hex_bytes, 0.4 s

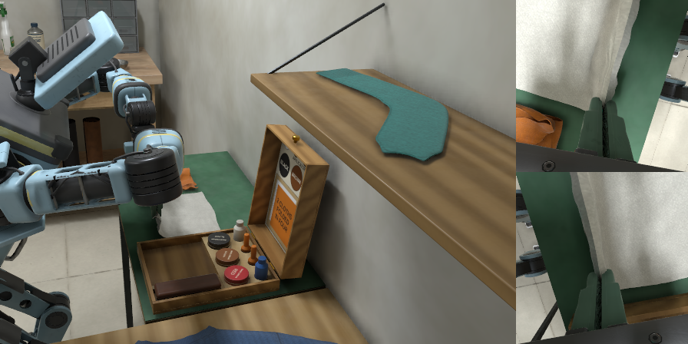R -235 726 1190, -4 99 13, 94 0 35, 3. L -296 724 1366, 6 99 -16, -94 0 -35, 3. Base. Camera 799, 3 44 90, 100 -6 0

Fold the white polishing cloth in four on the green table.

8029AE74E89A771815F6683064975A75B7F47E4F65800800800
